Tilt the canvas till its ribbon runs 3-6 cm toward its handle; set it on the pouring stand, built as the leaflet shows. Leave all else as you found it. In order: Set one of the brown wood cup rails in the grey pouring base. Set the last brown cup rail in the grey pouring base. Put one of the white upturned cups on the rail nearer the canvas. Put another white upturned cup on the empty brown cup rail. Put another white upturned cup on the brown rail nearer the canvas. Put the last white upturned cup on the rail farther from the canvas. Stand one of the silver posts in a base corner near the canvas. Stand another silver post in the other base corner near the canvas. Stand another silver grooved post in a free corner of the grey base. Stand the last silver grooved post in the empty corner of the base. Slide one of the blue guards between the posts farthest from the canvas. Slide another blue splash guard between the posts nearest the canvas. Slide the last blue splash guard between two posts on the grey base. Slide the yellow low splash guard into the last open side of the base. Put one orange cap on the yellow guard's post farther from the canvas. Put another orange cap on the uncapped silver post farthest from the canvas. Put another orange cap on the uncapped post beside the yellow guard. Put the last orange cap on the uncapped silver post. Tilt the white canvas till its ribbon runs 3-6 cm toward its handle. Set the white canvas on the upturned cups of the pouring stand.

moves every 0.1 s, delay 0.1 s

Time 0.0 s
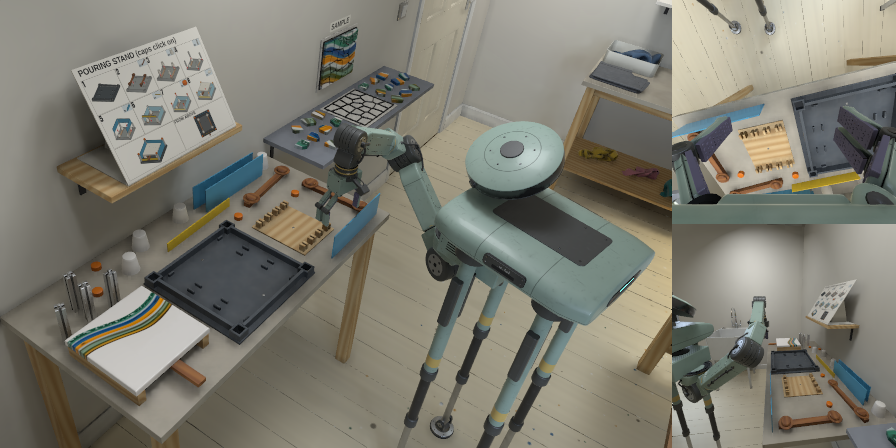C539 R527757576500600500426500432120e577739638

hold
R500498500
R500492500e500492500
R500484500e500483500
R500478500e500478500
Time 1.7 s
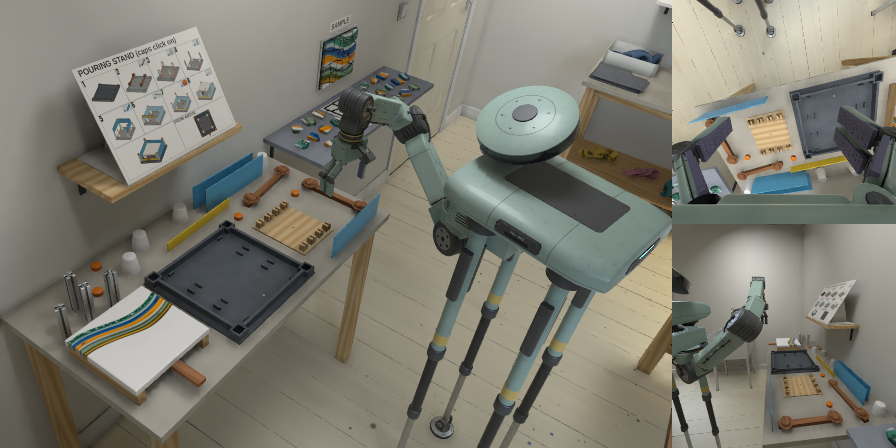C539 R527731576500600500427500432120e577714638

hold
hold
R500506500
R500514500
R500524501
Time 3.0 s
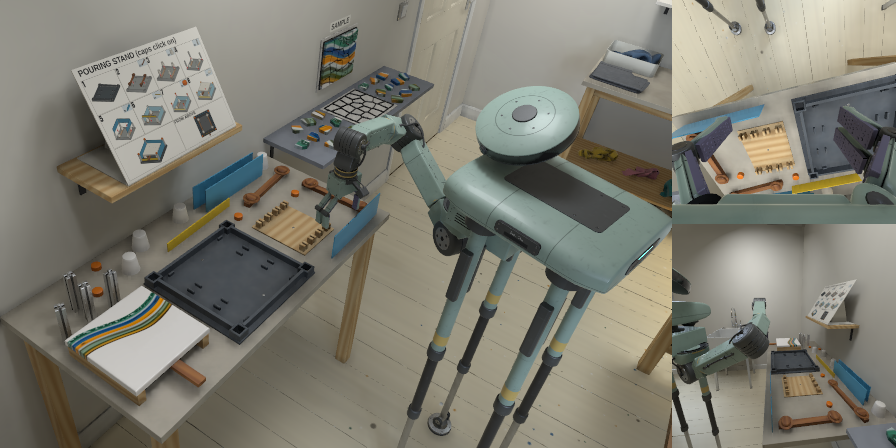C539 R527760576500600500427500432120e576726647

hold
hold
B500500501
B500500510
B500500527
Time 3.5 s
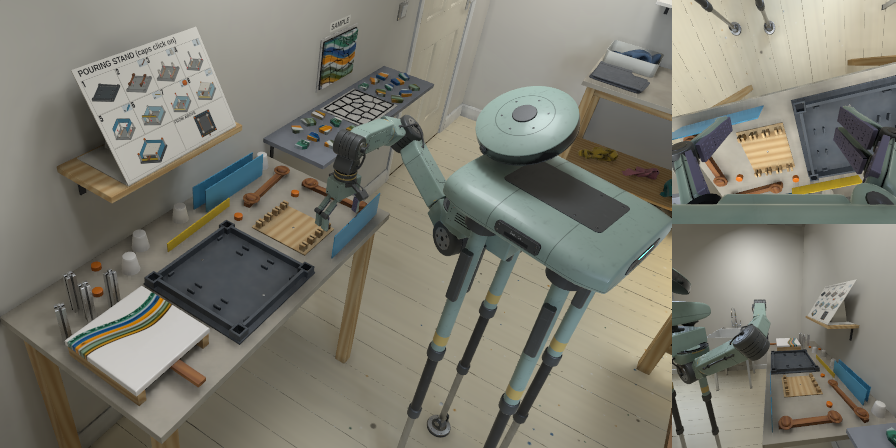C539 R527761576500600500427500432120e576727647

B500500544
B500500555
B500500558
B500500553
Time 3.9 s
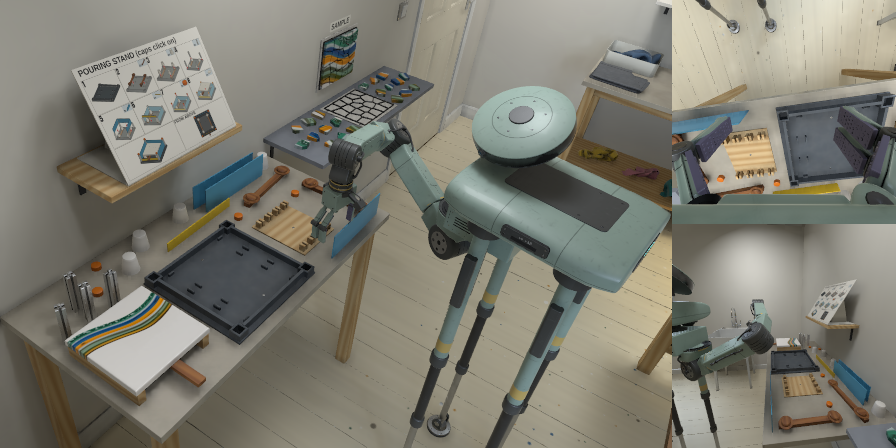C539 R524761561500600500435499424120e563727637

B500500542
B500500526
hold
hold
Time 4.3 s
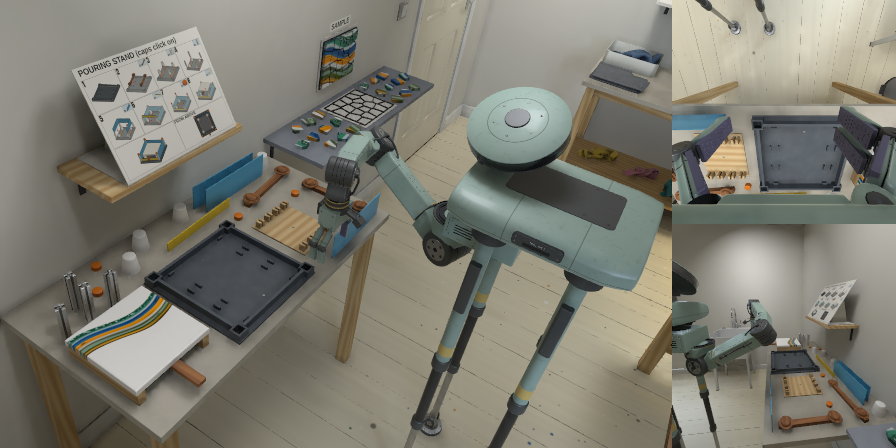C539 R522761543500600500446500416120e551727624

hold
hold
hold
R501496504
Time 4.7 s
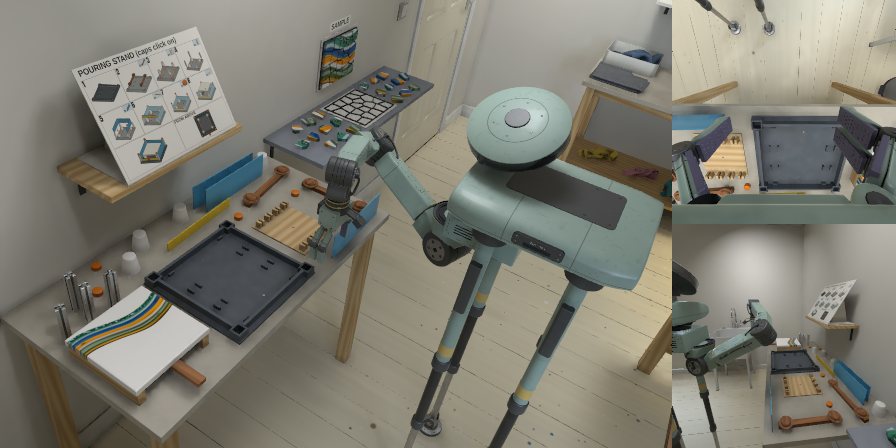C539 R522761543500600500445500416120e551727625

R501493510500500500460
R502498520500500500460
R503506530500500500460
R504513540500500500460
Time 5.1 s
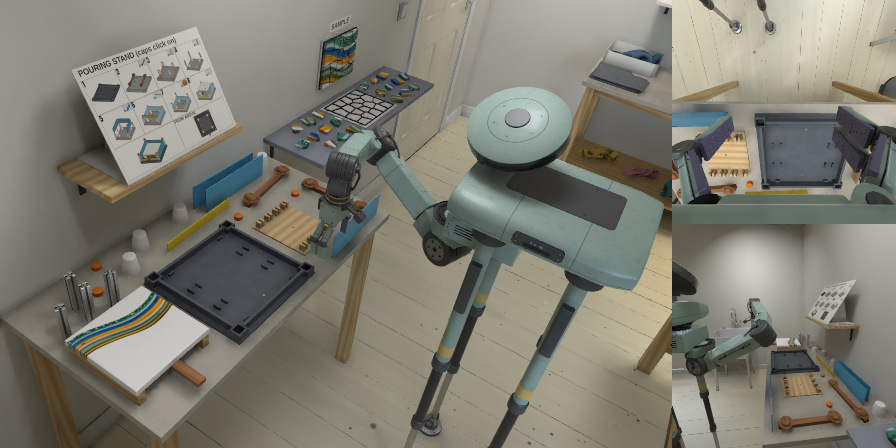C539 R522760550499600500446499416111e556730630

R505518547500500500460e534517532
R505519549500500500460e542511530
R505519550501500500460e547506526
R505518550501500500462e546506522
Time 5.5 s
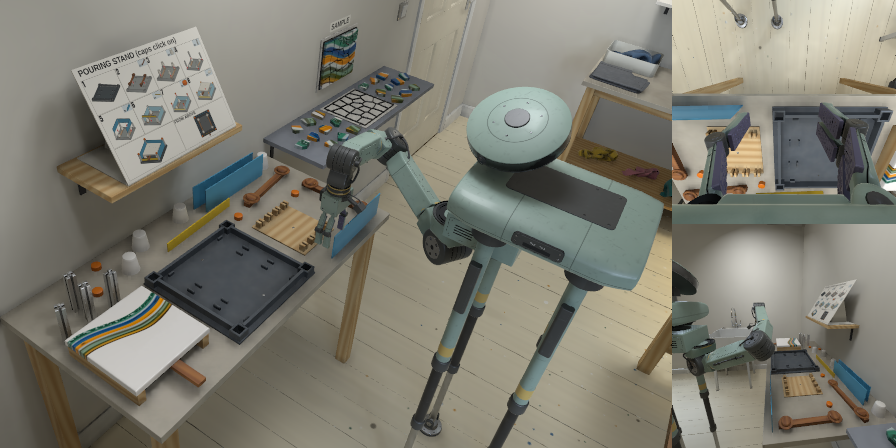C539 R524767567499600499445499416080e567736641

R505517549e546505518
R505517551e546506515
R505517549e544503510
R505517550e543502507
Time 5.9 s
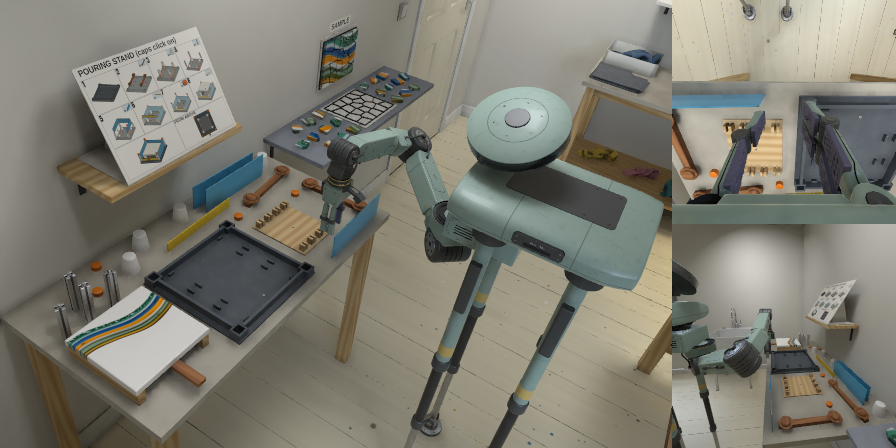C539 R525775590499600500446499416043e588739650

R506516551e535509506
R505516550500499500500e533507504
R505517552e533502501
R505516551501500500500e527506501
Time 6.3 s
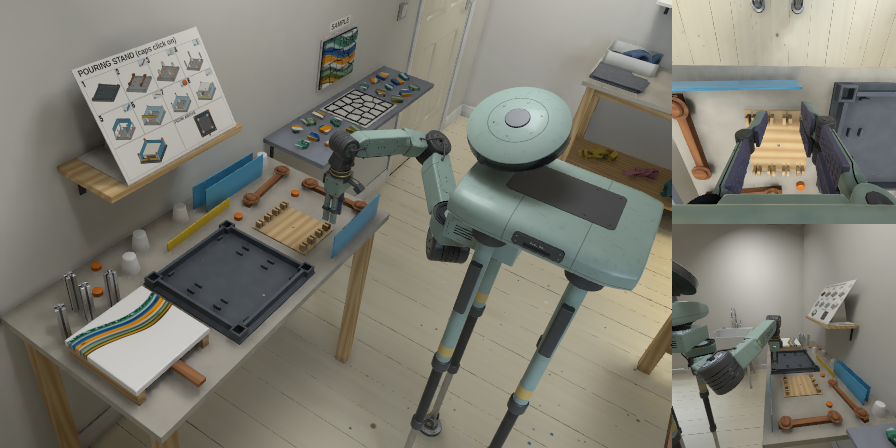C539 R527782612500600499446499416042e605742654

R505516549e519513502
R505517550e518513502
R505516550e518500498
R505516550e514497497
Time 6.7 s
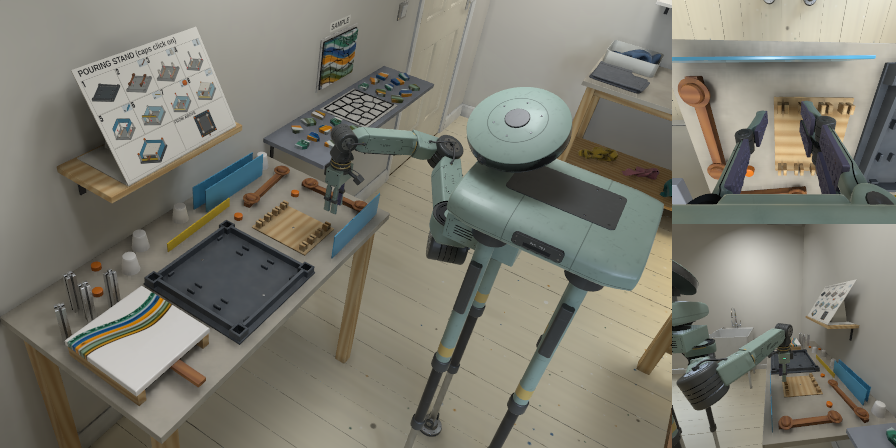C539 R529789634500600499446499416042e615746655

R505516551
R504515550
R505514551
R505514550
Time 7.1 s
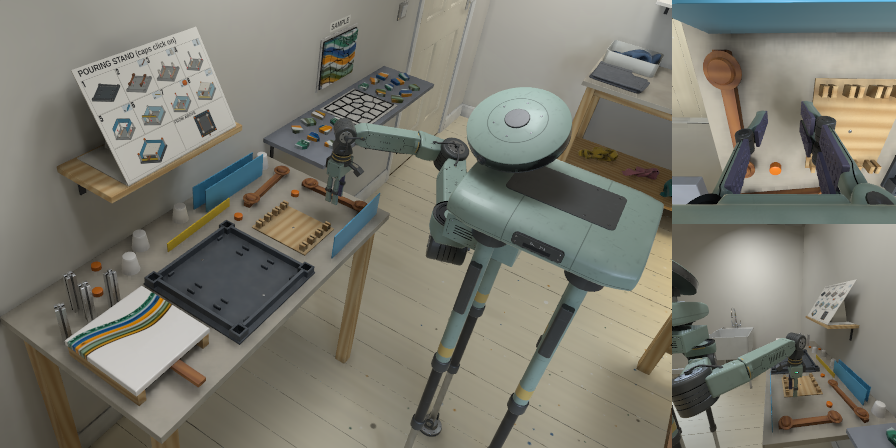C539 R530796656500600499446499416042e620748655

R504514546
R503515538
R502514529501499500500
R501513518
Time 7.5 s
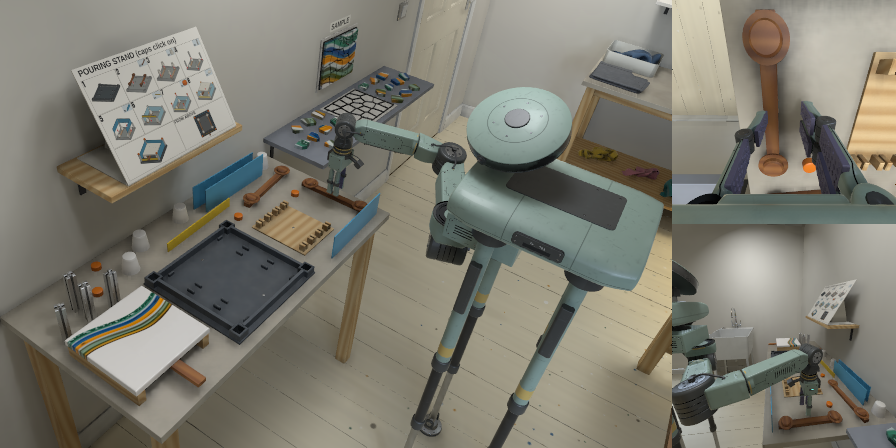C539 R532803677500600499446499416042e619753656

R500512509
R499506502
hold
hold
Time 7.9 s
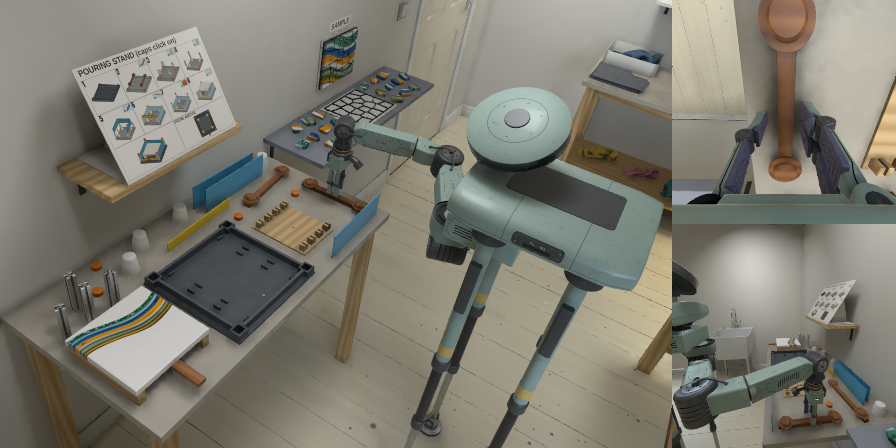C539 R532808682500600500447500415042e618755656

R500500500
R500501500
R499504499
R498508499
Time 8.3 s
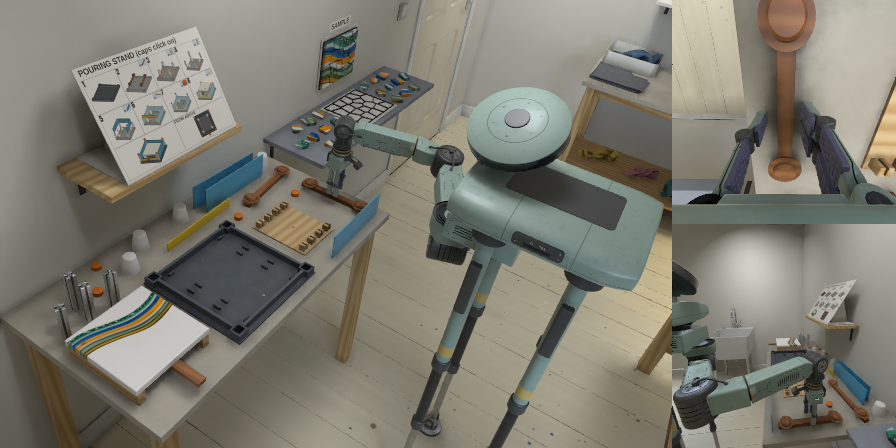C539 R532808682500600500447500415042e618755656

R498513499
R499516500
R500513500
R500509500
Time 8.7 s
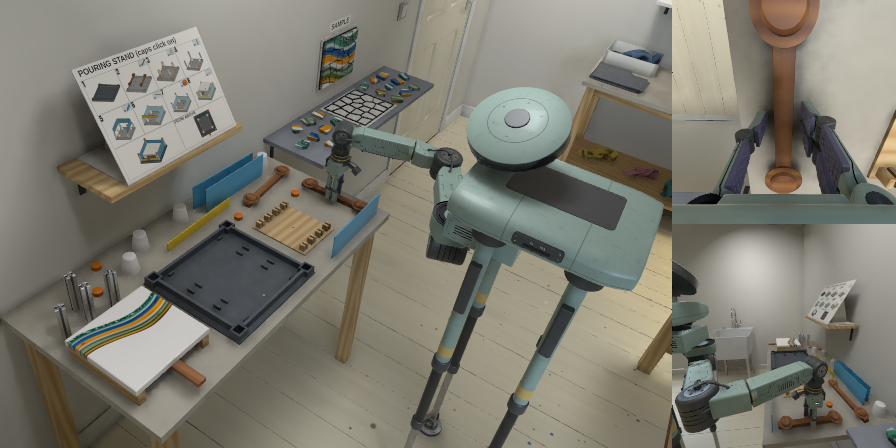C539 R532814682500600500447500415042e618758657

hold
hold
R500500500500500500473
hold
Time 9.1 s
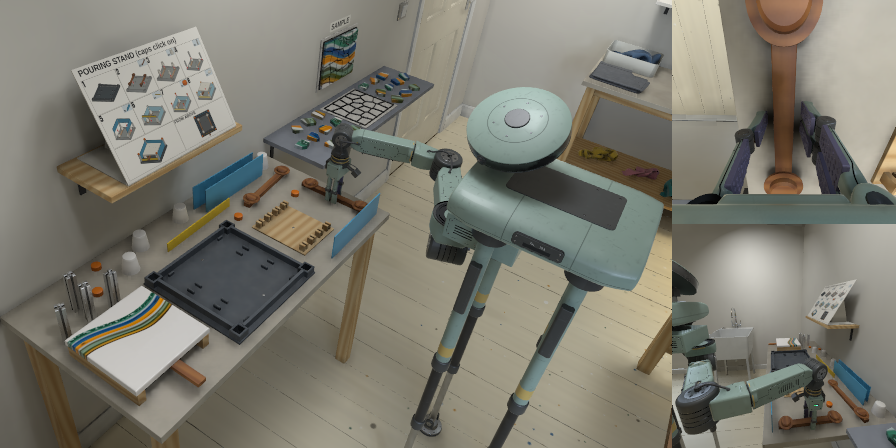C539 R532815682500600500447500415042e618759657

hold
hold
hold
hold
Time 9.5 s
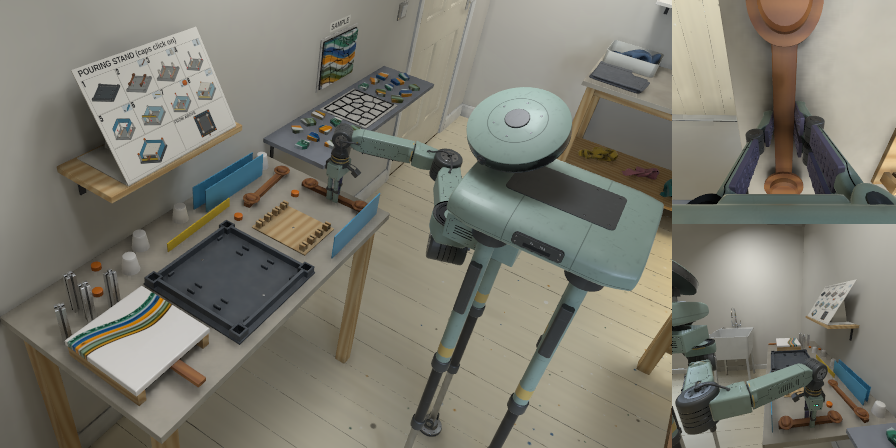C539 R532815682500600500447500415024e618759657

hold
hold
hold
hold
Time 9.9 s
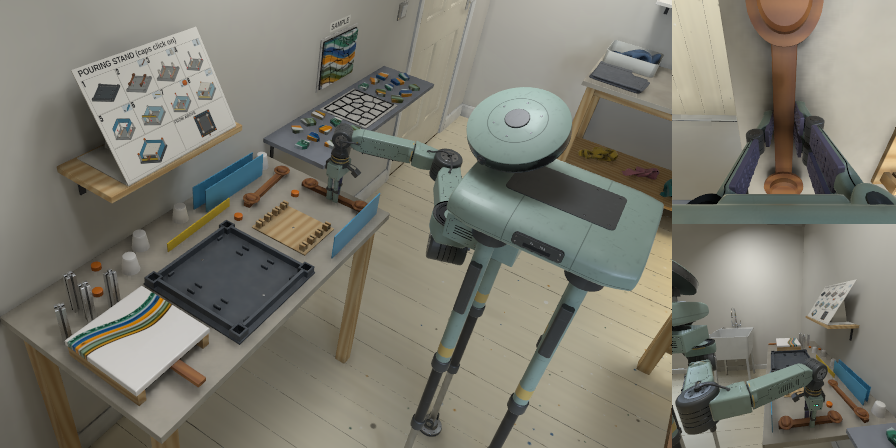C539 R532815682500600500447500415023e618759657

R500493500
R500487499
R497482495
R492480489
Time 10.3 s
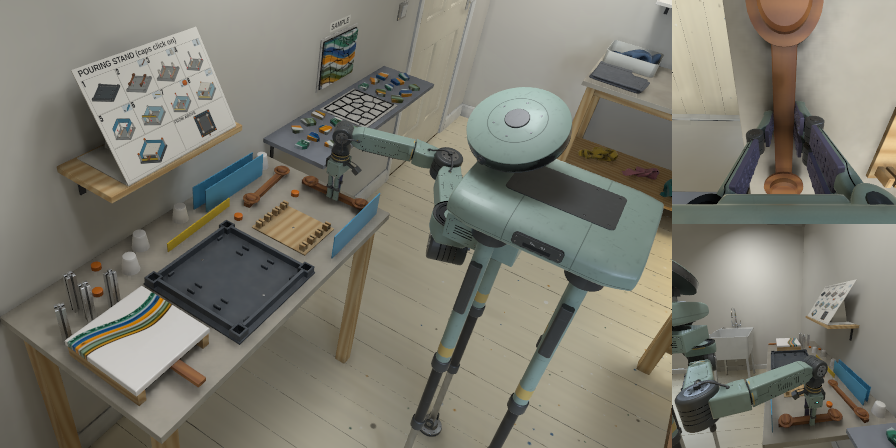C539 R532812681500600500447500415023e618758657

R483482479
R476486470
R471489462
R469491459
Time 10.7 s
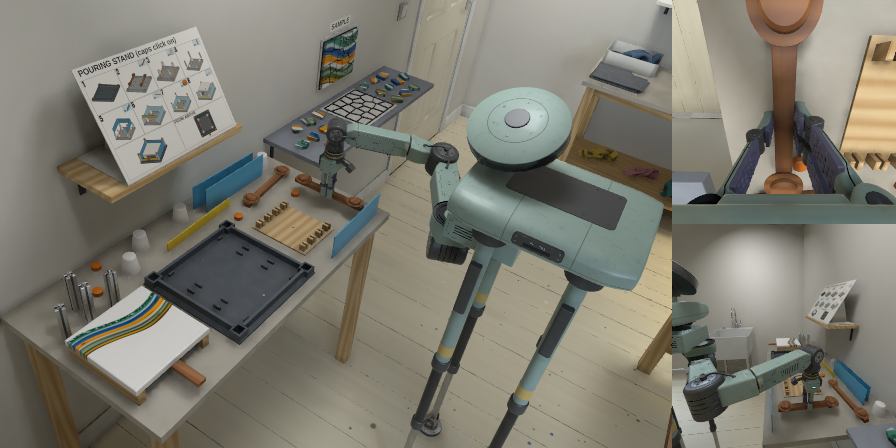C539 R524805671500600500447500415023e613753656

R468492457
R468493457
R469494457500501500500
R470495457
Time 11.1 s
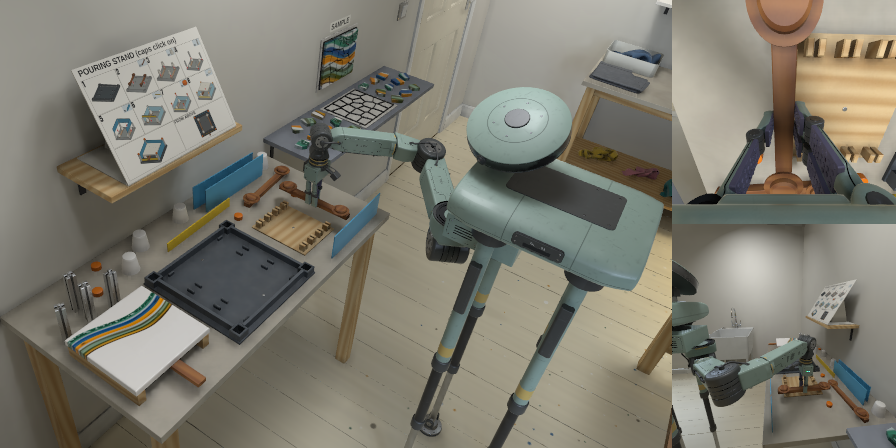C539 R510801651500600500446501416023e602750656

R470496457
R469497457499500501500
R468498457
R469498457
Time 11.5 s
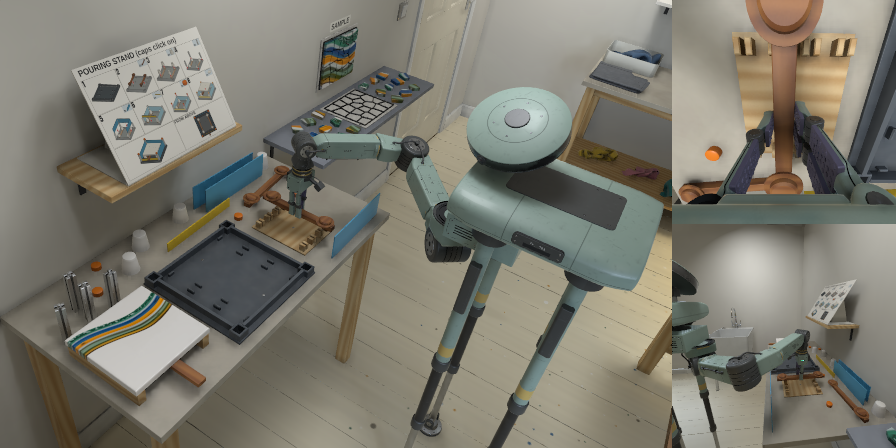C539 R497800632500600500446500416023e587748653

R469498456500500500500
R469498457
R469499457
R470501458
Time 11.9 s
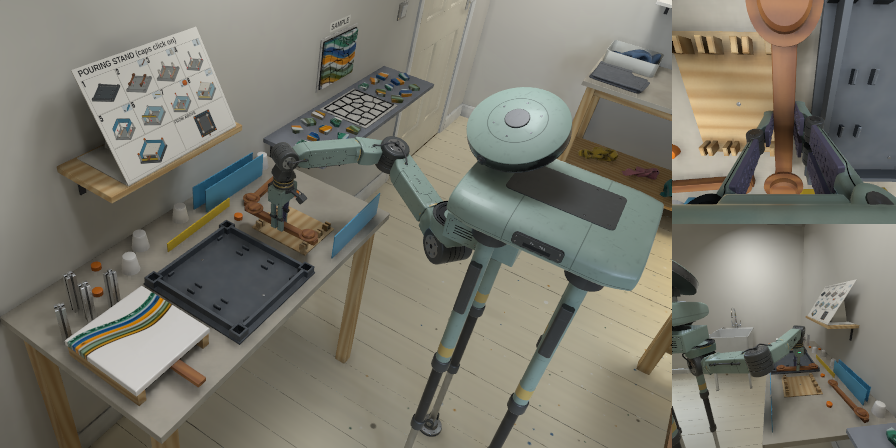C539 R484799613501600500446501416023e569747646

R470503459
R472506461
R477510468
R483512477500501501500
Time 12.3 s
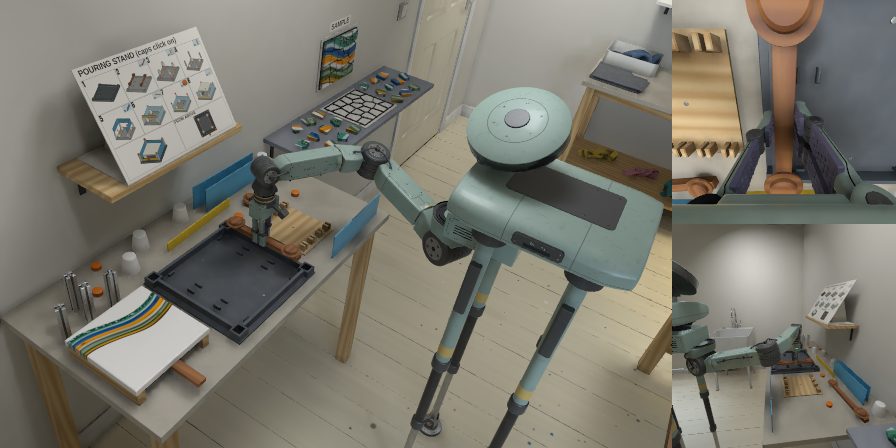C539 R472802595501600500446500416023e553747636

R490512487
R496511493
R499507498
R500502500
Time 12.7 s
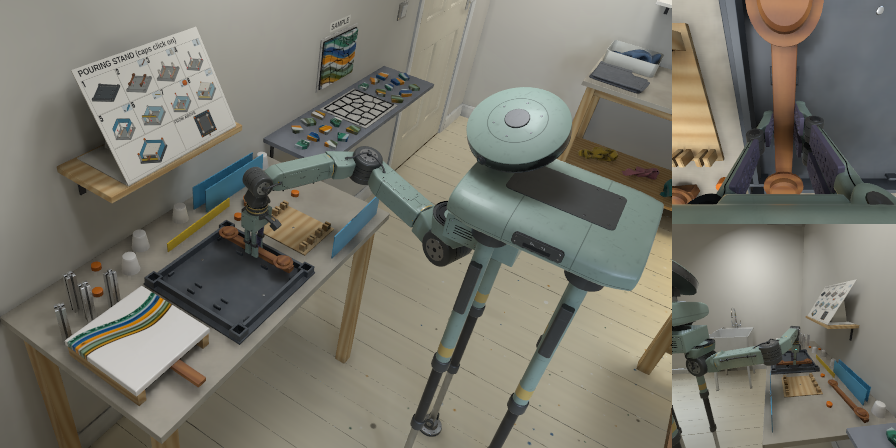C539 R468807589500600500445500416023e548750632

hold
hold
R500503500
R500507500
R500508499
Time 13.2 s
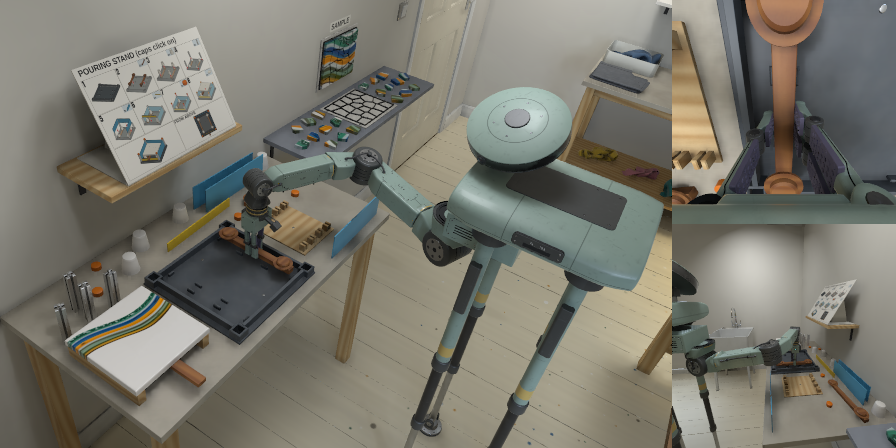C539 R468808589500600500445500416023e548750632

R500507499
R500506500
R500506500
R500507500
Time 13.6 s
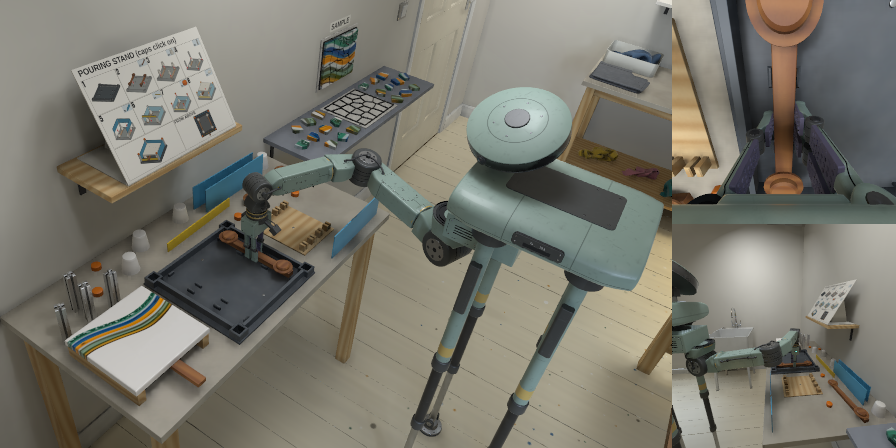C539 R468811589500600500445500416023e547752632

R500507500
R500504500
hold
hold
R500501500500500500519
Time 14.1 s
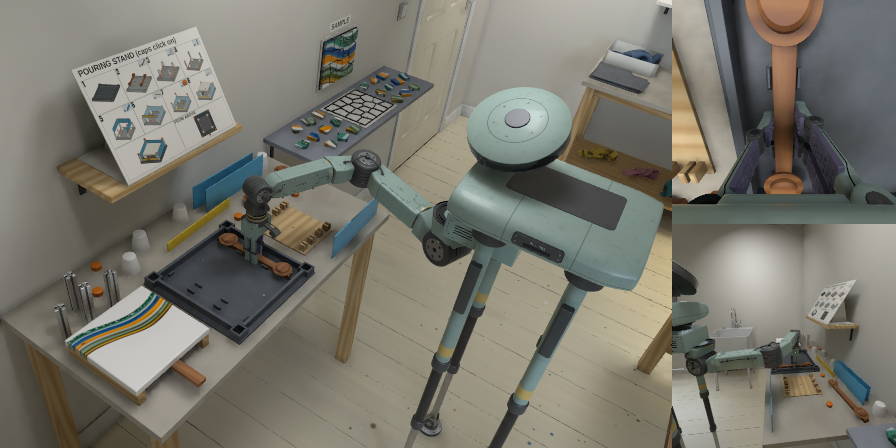C539 R468813589500600500445500416023e547753632

hold
hold
hold
hold
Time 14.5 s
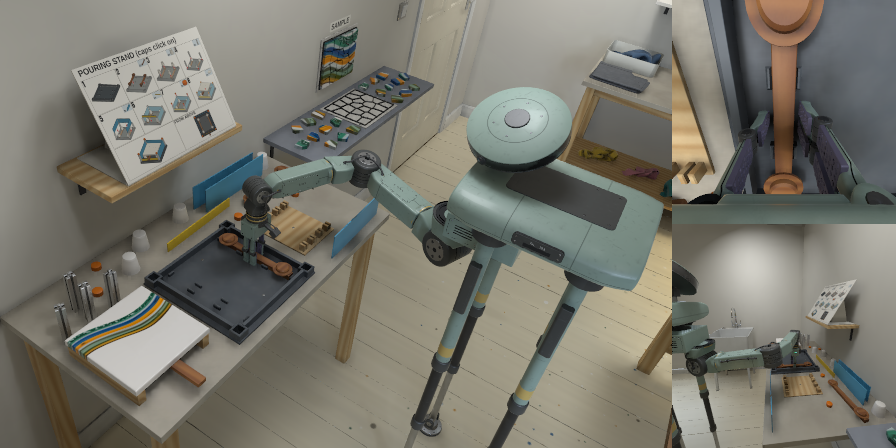C539 R468814589500600500445500416041e547753632

hold
R500496500
R500490500
R500484501
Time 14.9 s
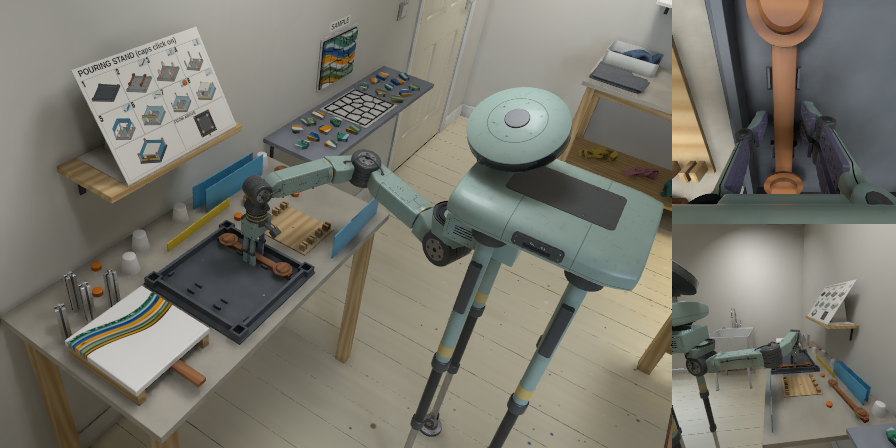C539 R468812589500600500445500416043e547753632

R501478501
R505478504500502500500
R512481511501505501500
R521485520501508502500
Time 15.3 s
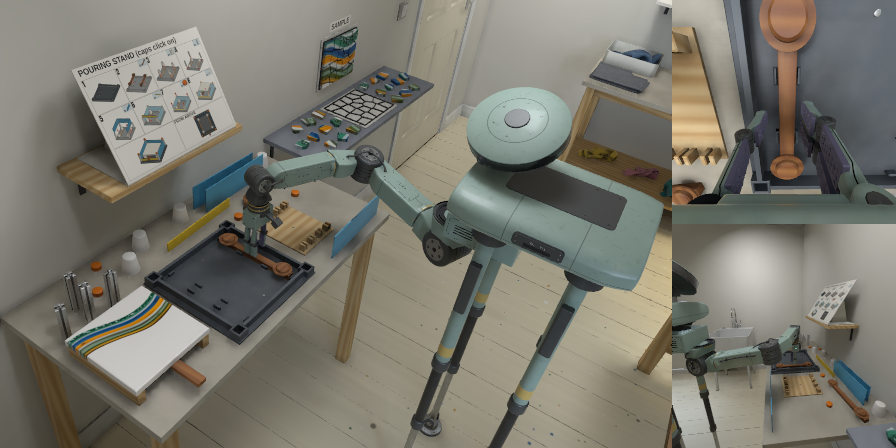C539 R470804591499600500443500418042e549749632

R530488529501512503500
R536491535501514503500
R537493536501514503500
R537495537501515503500
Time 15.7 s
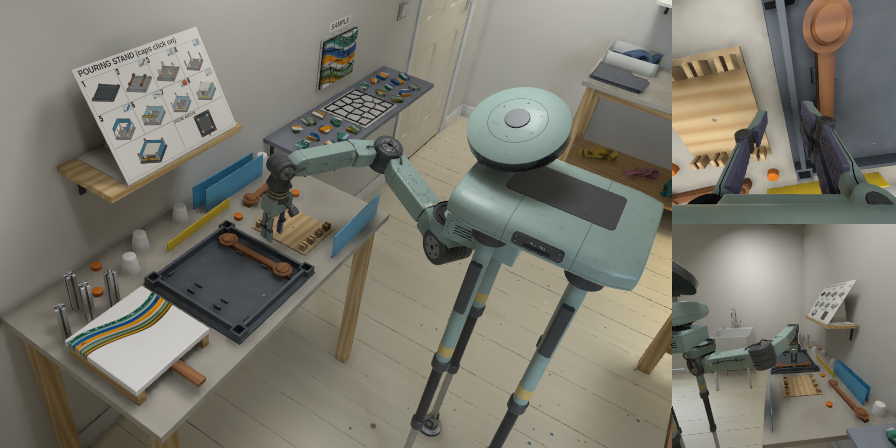C539 R483799604495600503430498429042e563745642

R538496538501515503500
R537496538501515503500
R536497539500515503500
R534497539500514503500
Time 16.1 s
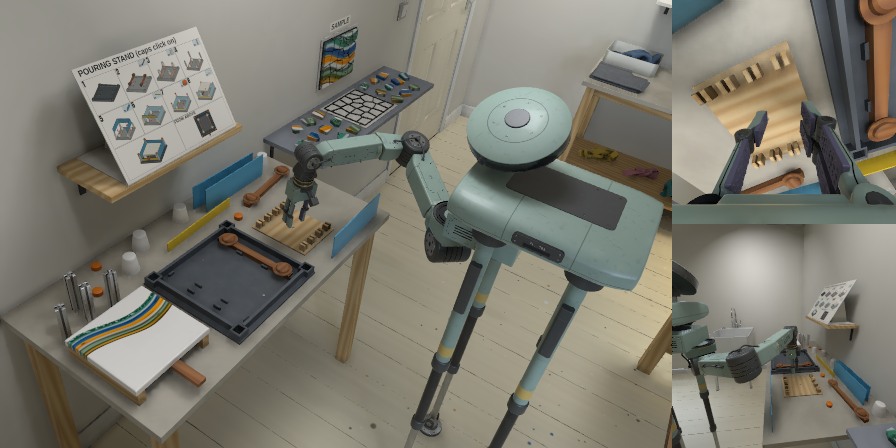C539 R499797621490599506415494447042e585743651

R532499538500514502500
R528500535499513502500
R523500531499511501500
R517500524500508501500
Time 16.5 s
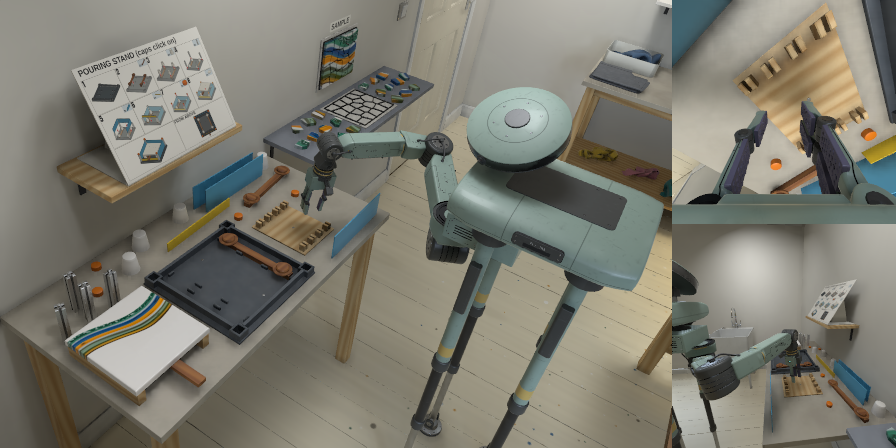C539 R512796637487599507407490465042e605744654

R511501516500505500500
R506501509500503500500
hold
hold
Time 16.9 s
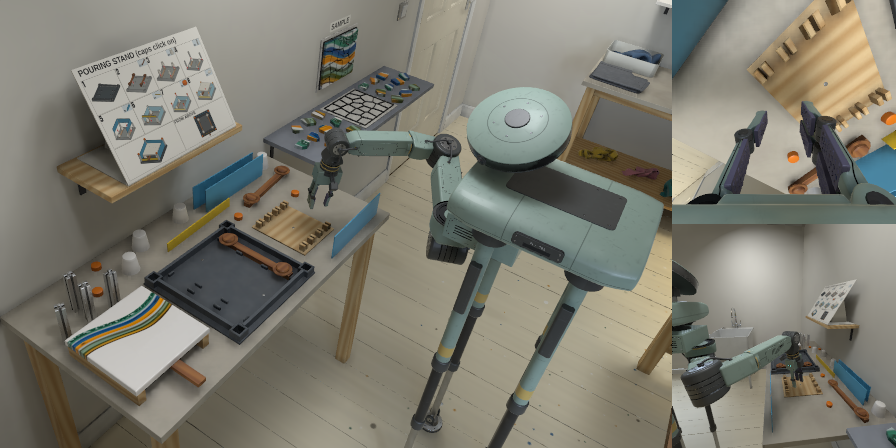C539 R516796644486599508405489472042e612744654

hold
R500500500 B501501500
B504505500
B508512500
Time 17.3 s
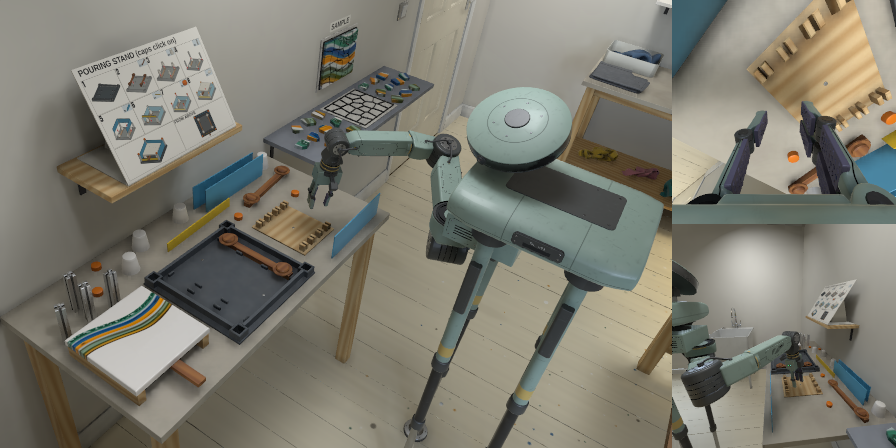C539 R515796644486599508405489472042e612744654

B512518500
B516524500
B519528500
B521533500
